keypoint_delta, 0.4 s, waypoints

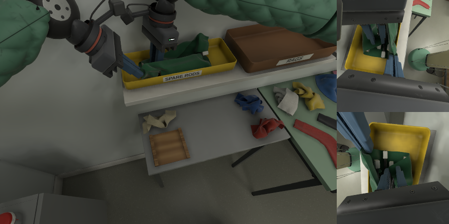R -49 338 387, -20 97 -13, -53 0 85, 18. L -92 307 319, 55 83 13, 23 0 -97, 2. Base. Camera 748, -2 85 52, 100 3 0

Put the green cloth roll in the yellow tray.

R499501500498501504502501496 L501498500497503503499503494 B500500500
